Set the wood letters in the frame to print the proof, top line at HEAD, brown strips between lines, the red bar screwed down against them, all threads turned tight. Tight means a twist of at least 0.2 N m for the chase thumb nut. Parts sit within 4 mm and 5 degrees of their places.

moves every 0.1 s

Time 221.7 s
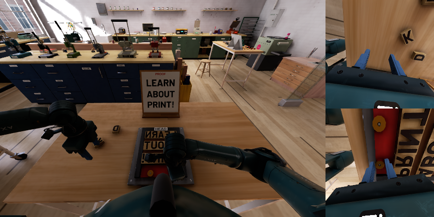C540 R510624292500600501477499597033e583588285 L427606306500600500498500600055e372534259 E500540

hold
hold
R500499499500497500500
R500499500500483500500
R500500500500467500500
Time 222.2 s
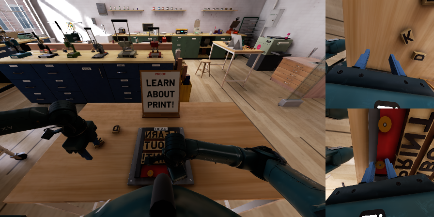C540 R510624292500600501460499591030e583587286 L427606306500600500498500600055e372534259 E500540

R500500500500454500500
R500500500500446500500
R500500501500442500500
R500500500500441500500
R500500500500442500500
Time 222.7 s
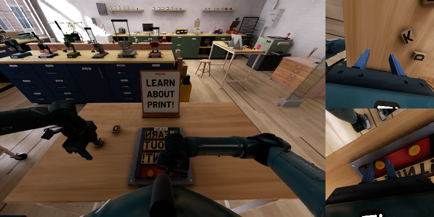C540 R510624292500600502401500510030e585578293 L427606306500600500498500600055e372534259 E500540

R500500500500442500500
R500500500500442500500
R500499500500442500500e500479511
R500499500499441500500
R500500500500441500500
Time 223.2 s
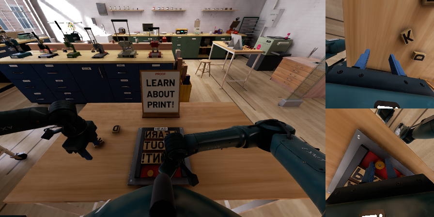C540 R510624292500600501448501415030e585567298 L427606306500600500498500600055e372534259 E500540

R500500500500442500500
R500500500500442500500
R500500501500442500500
R500500500500441500500
R500500500500441500500
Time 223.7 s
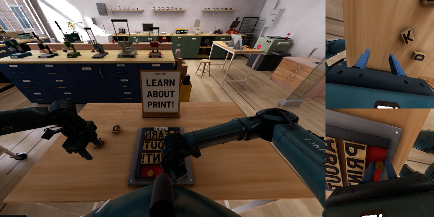C540 R510624292500600501554501416030e584559302 L427606306500600500498500600055e372534259 E500540

R500500500500442500500
R500500500500442500500
R500500500500441500500
R500499500500441500500
R500499500500442499500e494483505
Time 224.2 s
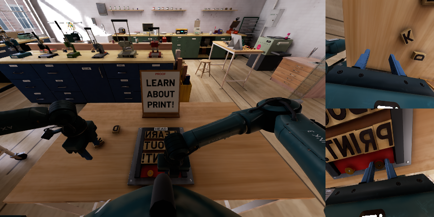C540 R510624292499600501599500512030e582551304 L427606306500600500498500600055e372534259 E500540

R500500500500442499500
R500500501500442500500
R500500500500441500500
R500500500500442500500
R500500500500450500500
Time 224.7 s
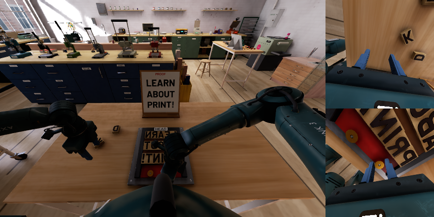C540 R510624292500600501535499594030e579543306 L427607306500600500498500600055e372534259 E500540

R500500500500461500487
R500500500500477500500
hold
hold
R500500501500503499500
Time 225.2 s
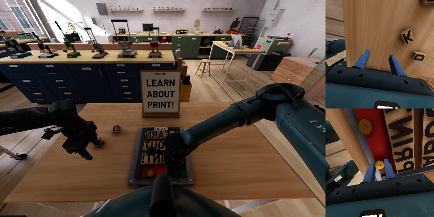C540 R510624291499600501508499600024e578541307 L427607306500600500498500600055e372534259 E500540

R500500501500517499490
R500500501500533500500
R500500501500546500500
R500500501500555500500
R500500501501558500500e505510498
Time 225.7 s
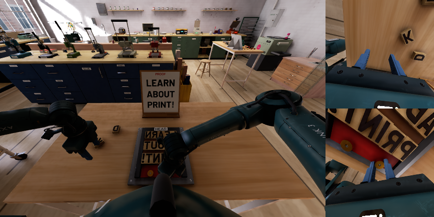C540 R510624291500600501575500566024e580545306 L427607306500600500498500600055e372534259 E500540

R500500501501558500500
R500500501500559500500
R500500501500559500500
R501500501500559500500
R501500501501559500500
